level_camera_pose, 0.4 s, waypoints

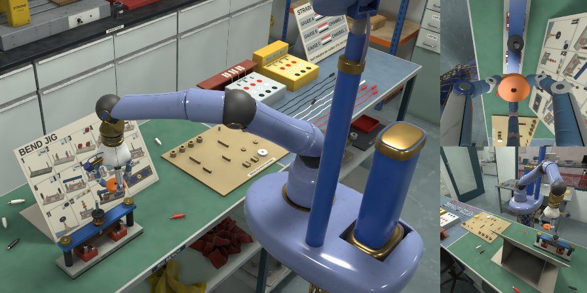R -240 1011 1224, 0 100 2, -39 -2 92, 48, tips 0 -31 146, 28 16 146, -29 16 146. Base. Camera 1218, 3 58 82, 100 -5 0
R440753556500600502461498592048t500500500i500500500m500500500 B500500500

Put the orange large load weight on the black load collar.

R429752543499600502452498588034t500517493i479488491m521486490
